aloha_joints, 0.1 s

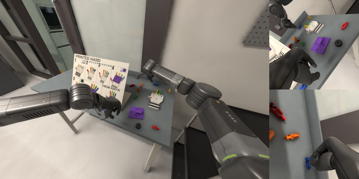R joints 92 29 -80 58 42 -71 22, 725 -322 61, 1 -48 -88, 100 2 0, 0, tips 15 40 125, 17 52 126, 6 44 74, -10 40 66, -22 39 59. L joints 101 34 -94 113 76 -53 28, 450 0 58, 0 0 -100, -54 84 0, 5, tips 15 -32 125, 15 -61 126, 6 -44 74, -10 -40 66, -21 -40 60. Torso joints 213. Base. Head -14 32. Camera 143 -22 471, 76 -20 -62, -24 -97 3
[1.770, 0.593, -1.639, 1.978, 1.334, -0.930, 0.481, 0.05, 0.015, -0.032, 0.125, 0.015, -0.061, 0.126, 0.006, -0.044, 0.074, -0.010, -0.040, 0.066, -0.021, -0.040, 0.060, 1.599, 0.512, -1.394, 1.007, 0.726, -1.240, 0.390, 0.00, 0.015, 0.040, 0.125, 0.017, 0.052, 0.126, 0.006, 0.044, 0.074, -0.010, 0.040, 0.066, -0.022, 0.039, 0.059, 0.213, 0.000, 0.000, 0.000, -0.240, 0.551]

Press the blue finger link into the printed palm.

[1.770, 0.592, -1.639, 1.979, 1.333, -0.930, 0.482, 0.06, 0.016, -0.032, 0.125, 0.015, -0.062, 0.126, 0.006, -0.043, 0.074, -0.010, -0.040, 0.066, -0.021, -0.040, 0.060, 1.603, 0.549, -1.387, 1.043, 0.746, -1.203, 0.317, 0.03, 0.015, 0.028, 0.125, 0.016, 0.063, 0.127, 0.006, 0.044, 0.074, -0.010, 0.041, 0.066, -0.021, 0.039, 0.059, 0.213, 0.000, 0.000, 0.000, -0.240, 0.551]
